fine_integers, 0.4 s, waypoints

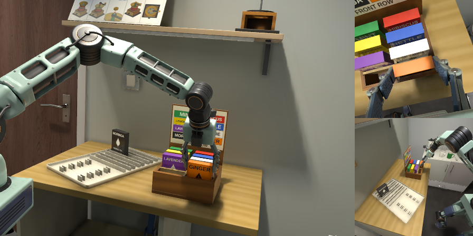R 371 -549 131, 44 -12 -89, -25 -97 0, 86. Base. Camera -654 -468 503, 98 1 -21, 3 -100 8
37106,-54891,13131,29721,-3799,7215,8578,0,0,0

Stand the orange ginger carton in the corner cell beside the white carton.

37095,-54877,13035,29721,-3796,7199,9894,-18,4,0
